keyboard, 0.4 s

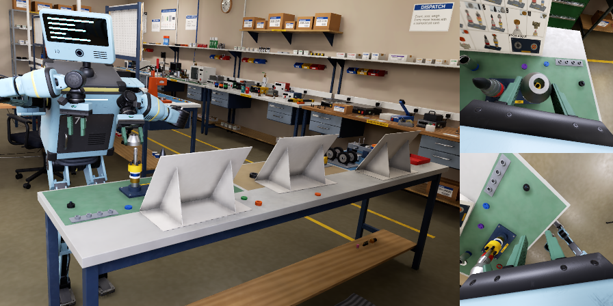R -581 349 1472, 1 100 0, -100 1 0, 36. L -380 389 1575, 31 74 -59, -89 1 -46, 57. Base. Camera 1438, 2 25 97, 100 -9 0

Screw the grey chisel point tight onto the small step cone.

R> x1 L> d10 f27 s13 x10
